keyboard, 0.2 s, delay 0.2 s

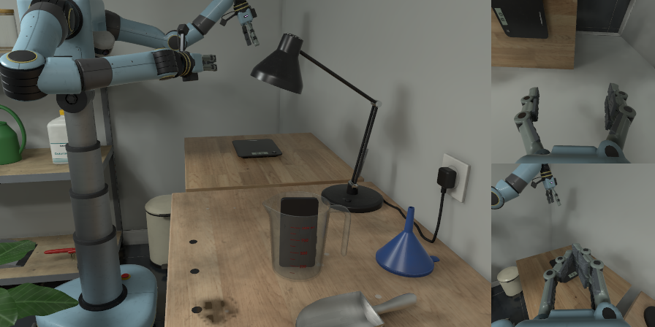R -101 125 1295, 49 8 87, 87 -16 -47, 0. L 39 99 1821, 35 93 5, -14 0 99, 104. Camera 1361, 0 33 95, 100 0 0

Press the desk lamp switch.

R> d12 r4 s9 i11 e6 j10
